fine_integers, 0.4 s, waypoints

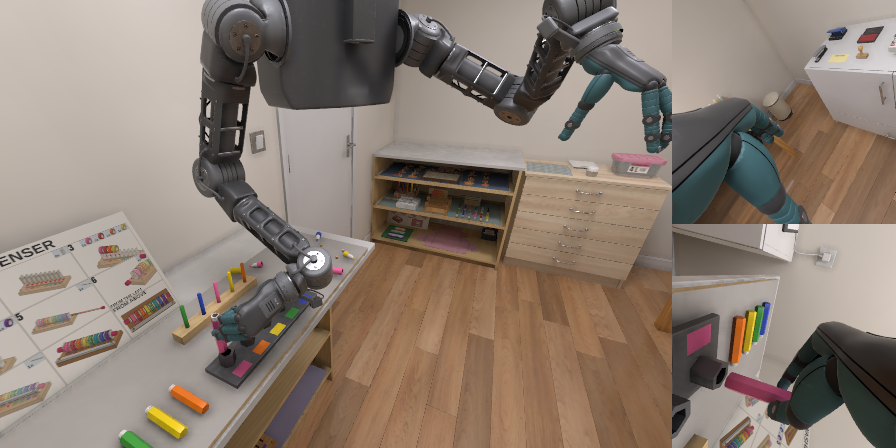R 201 -412 124, -64 -67 -39, 72 -69 1, 7, tips 16 30 125, 16 60 126, 7 45 63, -10 43 56. L 543 168 478, 0 0 -100, -100 0 0, 96, tips 15 12 123, 21 -106 124, 4 -106 125, -13 -107 122. Base. Camera 712 -473 570, -75 50 -43, 56 83 -1
20085,-41185,12432,21229,8951,-14025,707,1597,3026,12454,1570,5982,12551,666,4484,6292,-1009,4303,5589,54283,16832,47759,22219,-22208,3,9600,1511,1199,12309,2107,-10566,12423,401,-10621,12530,-1250,-10690,12154,0,0,0

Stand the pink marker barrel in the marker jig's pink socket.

20164,-41070,12634,20625,9715,-13611,0,1663,3771,12253,1672,5215,12310,665,4485,6380,-1004,4217,5638,54279,16830,47749,22222,-22202,3,9600,1511,1199,12309,2107,-10566,12423,401,-10621,12529,-1250,-10690,12154,-10,19,0
